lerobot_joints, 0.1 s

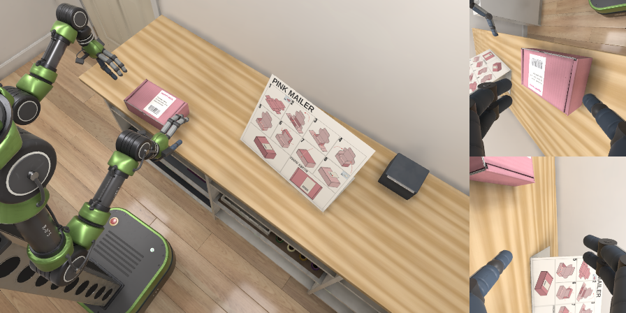R joints -7 -23 128 -3 -79 6, 486 -193 166, 91 0 -41, 41 0 91, 89, tips 0 -54 146, 12 52 147, -12 52 147. L joints 7 16 96 7 -112 -95, 553 164 171, 0 -73 -68, 2 68 -73, 89, tips 0 53 146, 12 -52 147, -12 -52 147. Torso joints 728. Base. Camera 90 -685 1117, 39 26 -88, 56 -83 0
{"right_j1.pos": -6.6, "right_j2.pos": -22.7, "right_j3.pos": 127.9, "right_j4.pos": -2.7, "right_j5.pos": -79.1, "right_j6.pos": 6.4, "right_grip.pos": 71, "right_thumb_x.pos": 0.0, "right_thumb_y.pos": -53.9, "right_thumb_z.pos": 145.6, "right_index_x.pos": 11.5, "right_index_y.pos": 52.2, "right_index_z.pos": 147.1, "right_middle_x.pos": -11.5, "right_middle_y.pos": 52.2, "right_middle_z.pos": 147.0, "left_j1.pos": 7.0, "left_j2.pos": 16.5, "left_j3.pos": 96.0, "left_j4.pos": 7.5, "left_j5.pos": -112.3, "left_j6.pos": -95.1, "left_grip.pos": 70, "left_thumb_x.pos": 0.0, "left_thumb_y.pos": 53.4, "left_thumb_z.pos": 145.7, "left_index_x.pos": 11.5, "left_index_y.pos": -52.4, "left_index_z.pos": 146.6, "left_middle_x.pos": -11.5, "left_middle_y.pos": -52.4, "left_middle_z.pos": 146.6, "t1.pos": 727.6, "forward.pos": 0.0, "left.pos": 0.0, "turn_left.pos": 0.0}

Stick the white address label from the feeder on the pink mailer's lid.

{"right_j1.pos": -2.9, "right_j2.pos": -22.8, "right_j3.pos": 128.6, "right_j4.pos": -1.2, "right_j5.pos": -79.7, "right_j6.pos": 2.8, "right_grip.pos": 71, "right_thumb_x.pos": 0.0, "right_thumb_y.pos": -54.4, "right_thumb_z.pos": 145.5, "right_index_x.pos": 11.5, "right_index_y.pos": 52.8, "right_index_z.pos": 147.0, "right_middle_x.pos": -11.5, "right_middle_y.pos": 52.9, "right_middle_z.pos": 146.9, "left_j1.pos": 13.0, "left_j2.pos": 17.4, "left_j3.pos": 95.9, "left_j4.pos": 7.2, "left_j5.pos": -112.3, "left_j6.pos": -101.3, "left_grip.pos": 71, "left_thumb_x.pos": 0.0, "left_thumb_y.pos": 54.6, "left_thumb_z.pos": 145.6, "left_index_x.pos": 11.5, "left_index_y.pos": -53.1, "left_index_z.pos": 146.6, "left_middle_x.pos": -11.5, "left_middle_y.pos": -53.1, "left_middle_z.pos": 146.5, "t1.pos": 727.6, "forward.pos": -0.1, "left.pos": 0.0, "turn_left.pos": 0.0}
